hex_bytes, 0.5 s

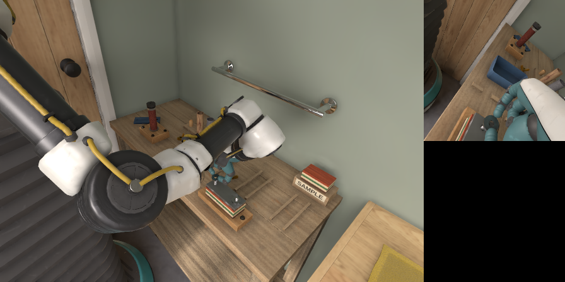R 32 484 491, -5 100 0, -66 -3 75, 8, tips 18 30 107, 18 62 108, 6 44 64, -10 42 58, -22 41 52. Base. Camera 572, 2 59 81, 100 -4 0

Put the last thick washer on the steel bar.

7E681D81485D947811FFF800800800800800800800800800800800800800800800800800800
